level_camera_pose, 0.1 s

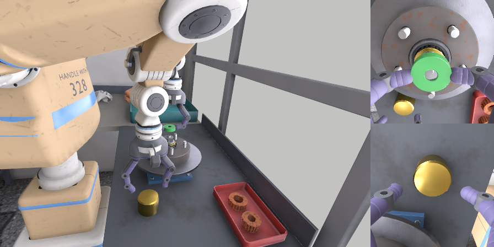R -70 346 397, 0 100 0, -95 0 -31, 68, tips 0 -43 146, 0 42 147. L -33 274 593, 0 100 0, 97 0 26, 36, tips 0 26 130, 0 -27 130. Base. Camera 427, 3 38 92, 100 -8 0
R482587349500600500405500469068t500500500i500500500 L492568398500600500597500526036t500500500i500500500 B500500500

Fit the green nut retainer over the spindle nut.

Ri500501500 L492569395500600499597500526021t500494498i500508497
